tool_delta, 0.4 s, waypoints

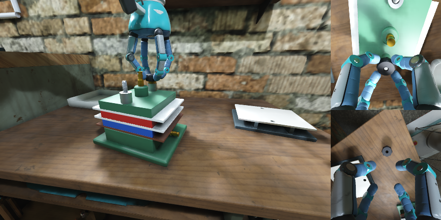R 288 39 165, -1 100 1, -99 0 -11, 48, tips 0 -31 123, 31 0 123, 0 31 123, -30 0 123. L -30 32 298, 0 100 0, -87 0 -50, 30, tips 0 21 123, 22 0 123, 0 -22 123, -22 0 123. Base. Head 10 22. Camera 171, 0 37 93, 100 0 0

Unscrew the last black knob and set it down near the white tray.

R483511465501501601479t500507497i492500497m500491497r508500497 L500500501499500450478t500478488i470500482m500530482r530500481
